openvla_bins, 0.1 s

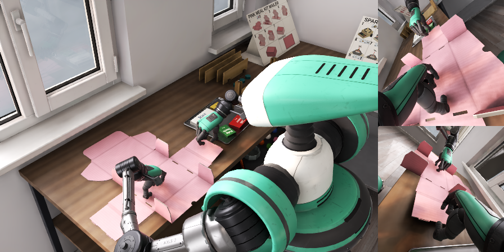R 68 76 1520, -16 84 51, -82 18 -54, 22, tips 14 16 107, 18 63 108, 6 43 74, -10 40 66, -21 39 60. L -124 236 1348, 0 80 60, -53 51 -68, 29, tips 16 -16 107, 16 -77 107, 6 -43 74, -10 -40 66, -22 -39 60. Base. Camera 998, -1 -80 -60

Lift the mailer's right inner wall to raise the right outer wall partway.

127 126 123 126 125 130 47 128 128 128 128 127 128 128 128 128 128 128 128 128 128 128 128 128 128 128 128 128 76 128 128 128 128 128 128 128 128 128 128 128 128 128 128 128 128 128 128
